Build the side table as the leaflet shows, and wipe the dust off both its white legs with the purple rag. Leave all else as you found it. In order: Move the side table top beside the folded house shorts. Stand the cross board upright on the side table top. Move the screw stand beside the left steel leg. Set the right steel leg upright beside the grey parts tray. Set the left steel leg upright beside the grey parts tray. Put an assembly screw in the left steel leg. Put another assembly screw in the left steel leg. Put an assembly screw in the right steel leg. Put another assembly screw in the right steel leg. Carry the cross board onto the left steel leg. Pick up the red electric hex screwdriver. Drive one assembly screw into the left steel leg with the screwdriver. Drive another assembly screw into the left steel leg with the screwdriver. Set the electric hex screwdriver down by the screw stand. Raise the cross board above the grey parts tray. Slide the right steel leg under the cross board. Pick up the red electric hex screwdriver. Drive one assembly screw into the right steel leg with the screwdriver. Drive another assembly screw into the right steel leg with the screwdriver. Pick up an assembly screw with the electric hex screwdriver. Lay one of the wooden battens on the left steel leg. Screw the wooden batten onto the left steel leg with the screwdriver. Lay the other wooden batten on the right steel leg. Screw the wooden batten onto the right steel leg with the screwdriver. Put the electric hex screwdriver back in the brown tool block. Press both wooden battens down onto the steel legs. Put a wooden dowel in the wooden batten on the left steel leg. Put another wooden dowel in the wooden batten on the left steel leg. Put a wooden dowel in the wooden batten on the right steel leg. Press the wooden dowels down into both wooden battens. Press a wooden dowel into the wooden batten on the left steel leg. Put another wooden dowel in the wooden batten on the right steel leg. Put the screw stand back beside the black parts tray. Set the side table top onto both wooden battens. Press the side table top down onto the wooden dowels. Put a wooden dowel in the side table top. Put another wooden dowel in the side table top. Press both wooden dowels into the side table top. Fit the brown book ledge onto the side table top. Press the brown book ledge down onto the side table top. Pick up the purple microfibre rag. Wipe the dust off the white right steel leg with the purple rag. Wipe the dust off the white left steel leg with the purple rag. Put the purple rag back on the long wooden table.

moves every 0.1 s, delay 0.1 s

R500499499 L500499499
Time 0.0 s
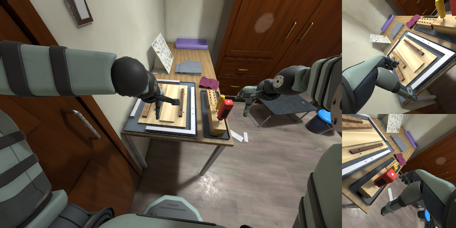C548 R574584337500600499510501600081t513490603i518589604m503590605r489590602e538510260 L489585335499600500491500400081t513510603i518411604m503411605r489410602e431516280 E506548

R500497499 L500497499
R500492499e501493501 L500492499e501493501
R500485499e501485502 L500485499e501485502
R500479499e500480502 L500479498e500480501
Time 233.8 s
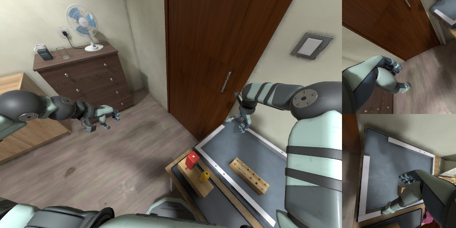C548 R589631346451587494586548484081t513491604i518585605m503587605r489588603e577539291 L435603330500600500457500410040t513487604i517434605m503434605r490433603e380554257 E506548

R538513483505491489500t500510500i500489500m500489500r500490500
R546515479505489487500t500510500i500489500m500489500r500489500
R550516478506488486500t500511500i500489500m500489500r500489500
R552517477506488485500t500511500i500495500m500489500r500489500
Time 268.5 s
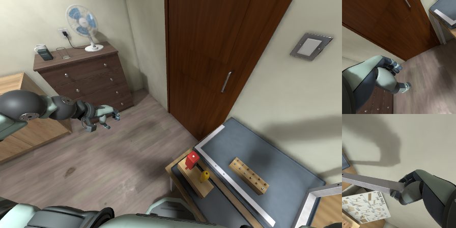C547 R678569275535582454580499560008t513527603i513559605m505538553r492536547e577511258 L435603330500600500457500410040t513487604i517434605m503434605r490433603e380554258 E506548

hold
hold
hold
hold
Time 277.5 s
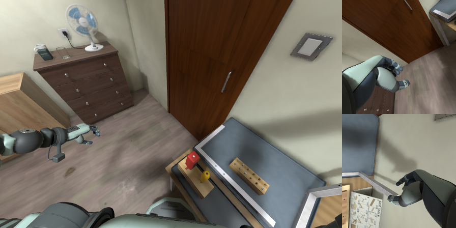C547 R651552280538581456530534589021t513516605i513563606m505537562r492534556e563506254 L408615314508599511454514412029t513481604i518439606m503439606r490438603e378596231 E506548

R501507514491478511500 L464482479496499505500e497466476
R501507513492480510500 L471480485493497504500e495458488
R500507513492479510500 L480482489492497503500e496462495
R498508513491477510500 L488487493494498503500e498473499
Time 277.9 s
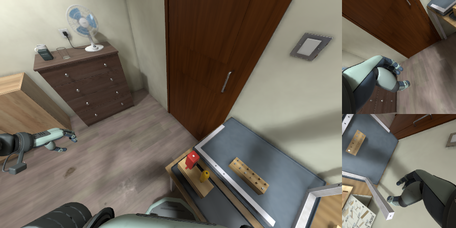C547 R651555286539582458497547588024t513514605i513564606m505537563r492534556e574508253 L394609306502600506456507411030t512482605i518439606m503440606r490438603e377585225 E506548

R492510511491476510500 L494493496497499502500e500485499
R481513508491475510500 L497497498
R469516504492474509500
R460517502492474508500
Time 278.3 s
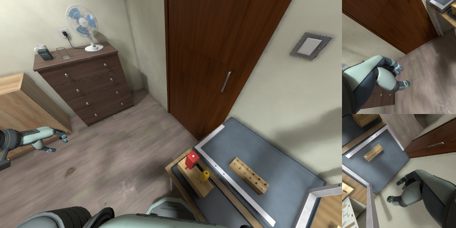C547 R646559292542582461459555573024t513514605i513564606m505537563r492534556e584511252 L390605304499600501457500410030t512482605i518439606m503440606r490438603e376577224 E506548

R455518501492473507500
R455519501492473507500
R456520500492474508500
R457520500492474508500
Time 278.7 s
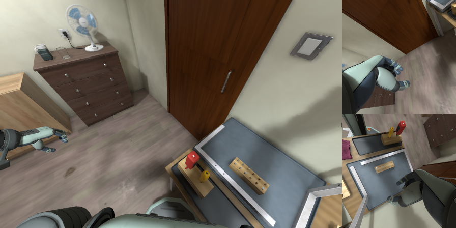C547 R629567293547583470429556542024t513514605i513564606m505537563r492534556e576510256 L391605304499600501457500410030t512482605i518439606m503440606r490438603e377577224 E506548

R458520500492473508500
R457520500493473508500
R457519500492474508500
R456518500492474508500e472503513
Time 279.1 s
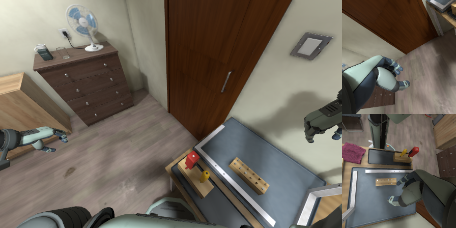C547 R607577294548586481412548498024t513514605i513564606m505537563r492534556e560510265 L391605304499600501457500410030t512482605i518439606m503440606r490438603e377577224 E506548

R455518499492474508500e474501506
R454517498491474509500e479501503
R454515497490475510500e486500499
R453514497490475510500e490500499
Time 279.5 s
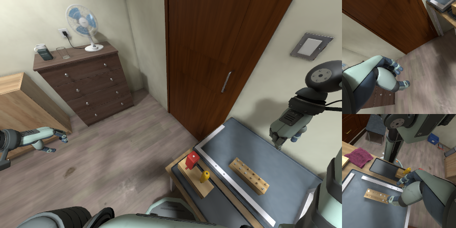C547 R589584294544589487415536462024t513514605i513564606m505537563r492534556e552511267 L391605304499600501457500410030t512482605i518439606m503440606r490438603e377577223 E506548

R453513497490475511500e492502502
R453514497490475511500e496502503
R454514497491476510500e498504506
R457512497491478509500e501505508
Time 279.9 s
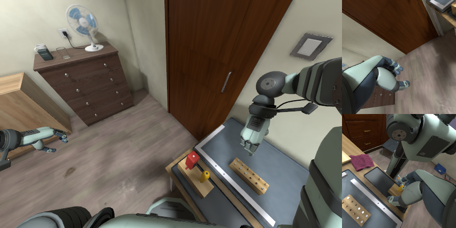C547 R565591293534593488436513424024t513514605i513564606m505537563r492534556e547512268 L391605304499600501457500410030t512482605i518439606m503440606r490438603e377577223 E506548

R467509498493483507500e505504508
R480506498496490505500
R491503498498495503500
hold
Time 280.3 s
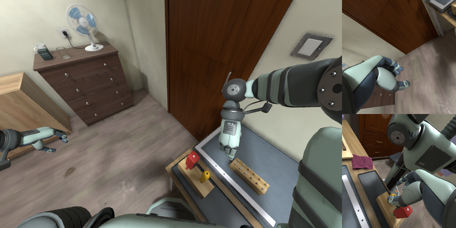C548 R552595293528595486454500411024t513514605i513564606m505537563r492534556e548514270 L391605303500600501457500410030t512482605i518439606m503440606r490438603e378577223 E506548

hold
hold
hold
hold
L503498499
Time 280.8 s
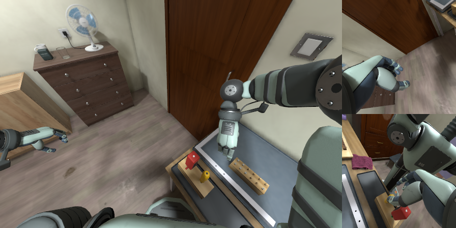C547 R552595293528595486454500411024t513514605i513564606m505537563r492534556e548514270 L391605303500600501457500410030t512482605i518439606m503440606r490438603e377577223 E506548

L504498499
hold
hold
hold
R501498499 L501497499
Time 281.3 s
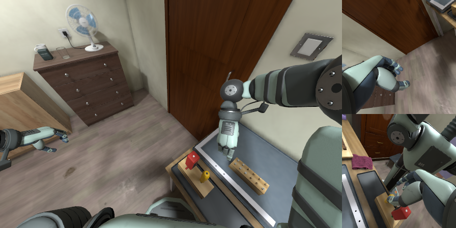C547 R552595293528595486454500411024t513514605i513564606m505537563r492534556e548514270 L392605304499600501457500410030t512482605i518439606m503440606r490438603e377577223 E506548

R501493499e501493500 L501492499e500492501
R501485498e499484501 L501484499e500484500
R501478498e501479500 L501477498e500479501
R501473498e508478499 L501473498e499478503
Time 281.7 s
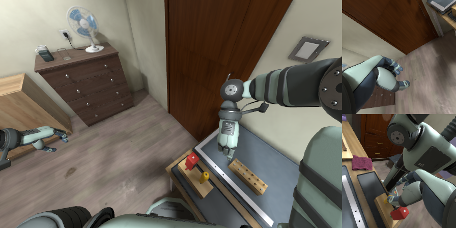C548 R552594293528595486454500411024t513514605i513564606m505537563r492534556e549515270 L392605303500600501457500410030t512482605i518439606m503440606r490438603e377578224 E506548

R501476499e506479499 L501475499e499479503
R502479499e503480501 L502478499e500479502
R501481499e500481501 L501480499e500480500
R501481499e500481501 L501480499e500480500
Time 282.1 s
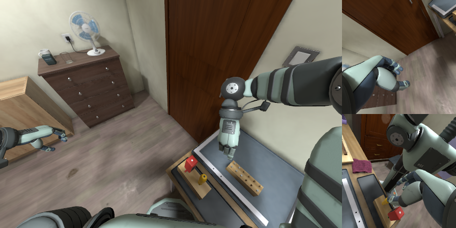C547 R552593293528595486454500411024t513514605i513564606m505537563r492534556e551513269 L392603304499600501457500410030t512482605i518439606m503440606r490438603e377576224 E506548

R501481499e499481501 L501480499e500480500
R501480498e500480501 L501480499e500480500
R501482498e497481502 L501482498e500480499
R501489499e493485504 L501488498e501484497
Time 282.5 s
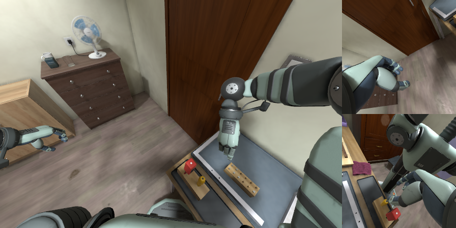C547 R552593293528595486454500411024t513514605i513564606m505537563r492534556e550513270 L392604303499600501457500410030t512482605i518439606m503440606r490438603e377577224 E506548

Re495494503 L501495499
hold
hold
hold
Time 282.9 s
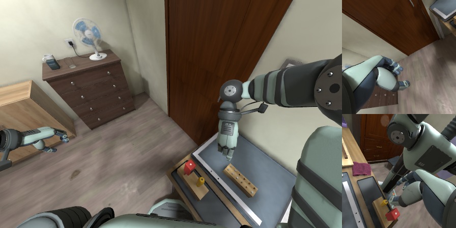C547 R552595293528595486454500411024t513514605i513564606m505537563r492534556e549514270 L392605304500600501457500410030t512482605i518439606m503440606r490438603e378577223 E506548

hold
B500499498
B502494488
B504487473
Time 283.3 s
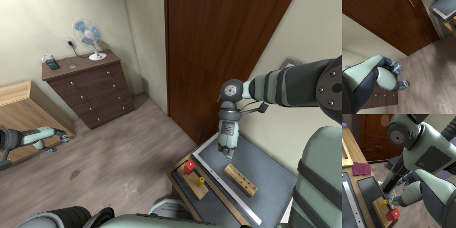C547 R552594293528595486454500411024t513514605i513564606m505537563r492534556e550514271 L392605304500600501457501410030t512482605i518439606m503440606r490438603e379577224 E506548

B505480458
R507501500 B507474446
B508470437
B508467432
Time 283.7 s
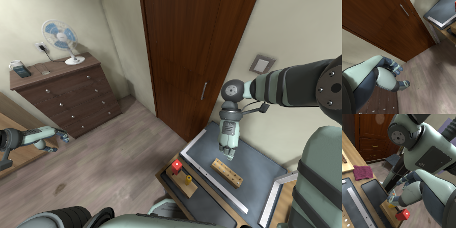C548 R553595293528595486454500411024t513514605i513564606m505537563r492534556e549514270 L393605304499600501457500410030t512482605i518439606m503440606r490438603e378577224 E506548

B508466430
B508468433
B507472439
B506476449
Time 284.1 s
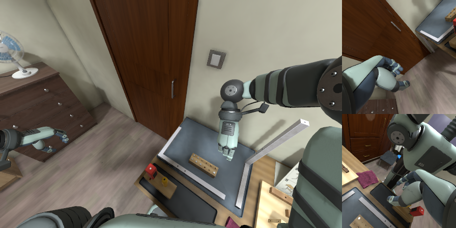C548 R551595292528595486454500411024t513514605i513564606m505537563r492534556e547513269 L391605303499600501457500410030t512482605i518439606m503440606r490438603e376577223 E506548

B505482462
B503489477
hold
hold
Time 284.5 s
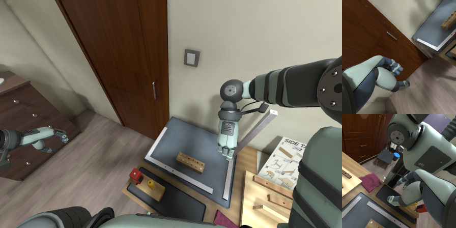C548 R551595292527595486454500411024t513514605i513564606m505537563r492534556e547513269 L391605303499600500457500410030t512482605i518439606m503440606r490438603e376577223 E506548

hold
hold
hold
hold
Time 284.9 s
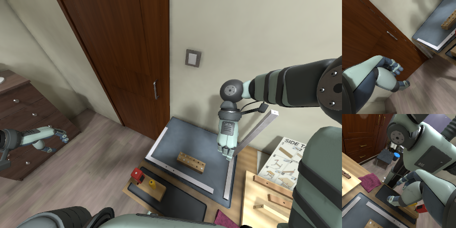C547 R552594293528595486454500411024t513514605i513564606m505537563r492534556e549514270 L392605304500600501457501410030t512482605i518439606m503440606r490438603e378577224 E506548

hold
hold
hold
R500505498
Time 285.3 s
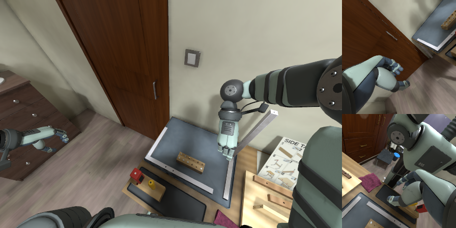C547 R552595293528595486454500411024t513514605i513564606m505537563r492534556e548514270 L392605303499600501457500410030t512482605i518439606m503440606r490438603e377577223 E506548

R501513498500501501500
R500529498499503503500
R499545497499503504500e485518520
R499555496500503504500e494519522
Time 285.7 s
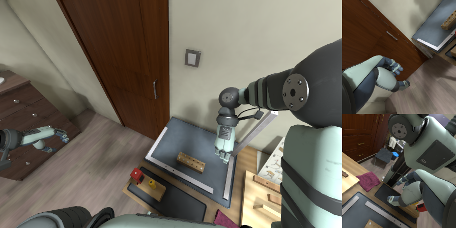C547 R551607292524596483451497413024t513514605i513564606m505537563r492534556e543519276 L392605304499600501457500410030t512482605i518439606m503440606r490438603e377577224 E506548

R499559496500503503500e504521525
R500561495e510524528
R500561495e511529529
R500560496501500499500e505536529
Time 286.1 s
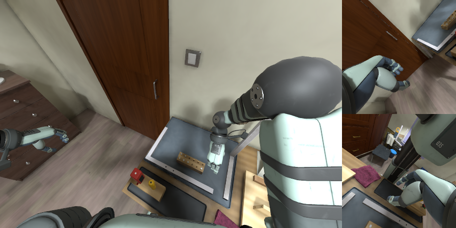C547 R550634290521596482449495414024t513514605i513564606m505537563r492534556e546530288 L392605304499600501457500410030t512482605i518439606m503440606r490438603e377577223 E506548

R500560496501500498500e504541528
R500561495501499498500e502545526
R501560493502499498500e498548522
R502559489502498498500
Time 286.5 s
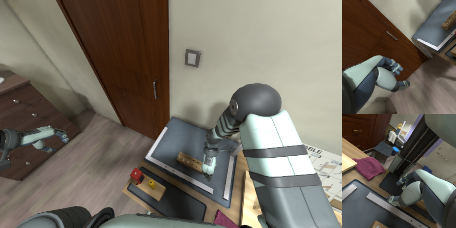C548 R550657289523596482450497414024t513514605i513564606m505537563r492534556e547544297 L392605303500600501457500410030t512482605i518439606m503440606r490438603e377577223 E506548

R503558485501497498500e498549514
R503555484501497498500e505548511
R503549485502498499500e501544506
R503533489e498532502
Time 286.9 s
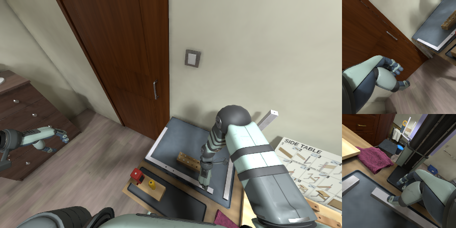C548 R552685282527595485453499412024t513514605i513564606m505537563r492534556e547572304 L392605303499600501457500410030t512482605i518439606m503440606r490438603e377577223 E506548

R502517494501499500500e498515501
R501506498
hold
hold
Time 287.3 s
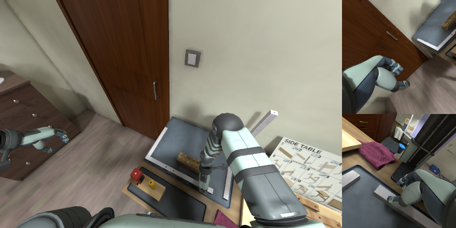C547 R552690281527595486454500411024t513514605i513564606m505537563r492534556e547576305 L392605303500600501457500410030t512482605i518439606m503440606r490438603e378577223 E506548

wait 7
R501500500
hold
hold
hold
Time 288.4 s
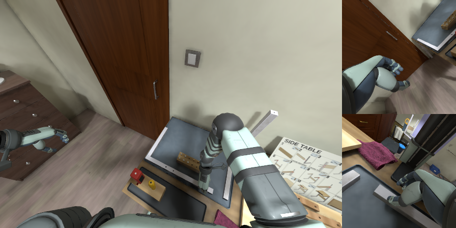C548 R552690281527595486454500411024t513514605i513564606m505537563r492534556e547576305 L392605303499600501457500410030t512482605i518439606m503440606r490438603e377577223 E506548

R502501499t500501500i500499500
R503504499
R506510499
R508515498
R508516498
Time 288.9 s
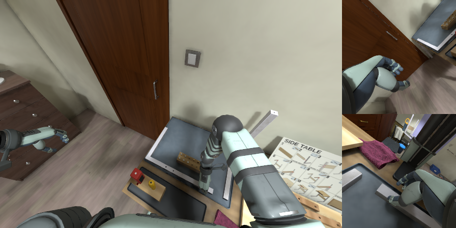C548 R554694281527595486454500411022t513515605i513564606m505537563r492534556e548580305 L392605303500600501457500410030t512482605i518439606m503440606r490438603e378577223 E506548

R507515498
R506514497
R505511497
R503507498
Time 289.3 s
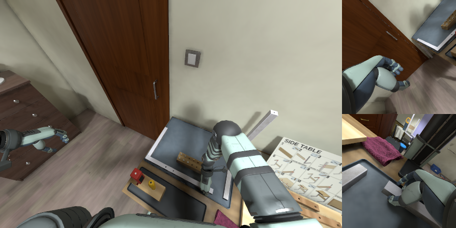C548 R556700281527595486454500411022t513515605i513564606m505537563r492534556e550586304 L392605303499600501457500410030t512482605i518439606m503440606r490438603e377577223 E506548

R502504498
hold
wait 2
Rt500504500i500495500
Rt500506500i500493500
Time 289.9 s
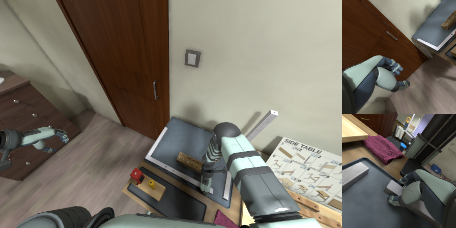C548 R557701280527595486454500411022t513515605i513563606m505537563r492534556e550587304 L392605303500600501457500410030t512482605i518439606m503440606r490438603e377577223 E506548

hold
Rt500502500i500493500
Rt500499500i500493500
Rt500502499i500497499
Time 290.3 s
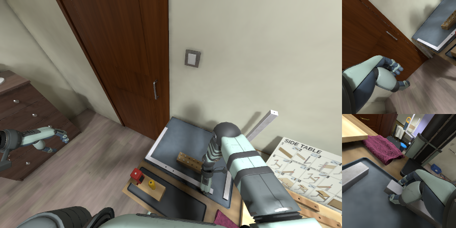C548 R557701280527595486454500411014t513519605i513556606m505537563r492534556e550587304 L392605303499600501457500410030t512482605i518439606m503440606r490438603e377577223 E506548

Rt501522493i503480492m500500498r500500499
R501500500t504540481i507465479m500500497r500500497
Rt508549469i511457467
Rm500500497r500500497
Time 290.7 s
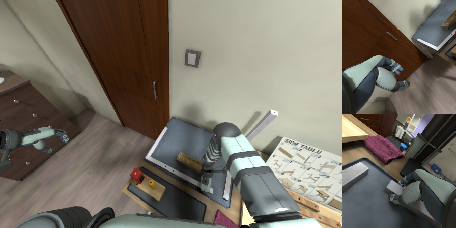C548 R557701280527595486454500411011t513521604i513553605m505537561r492534554e550587304 L392605303499600501457500410030t512482605i518439606m503440606r490438603e377577223 E506548

Ri511457466r500500498
Rt507544472i512454465m500500497r500500498
Rt506541473i512452464r500500498
hold
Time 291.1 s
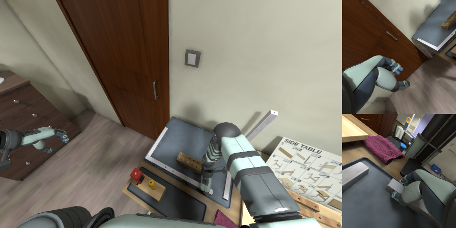C548 R557701280527595486454500411008t513527603i512558605m505537558r492534551e550587304 L392605303499600501457500410030t512482605i518439606m503440606r490438603e377577223 E506548

Rt506540474m500500497r500500498
hold
hold
Rm500501498r500501499
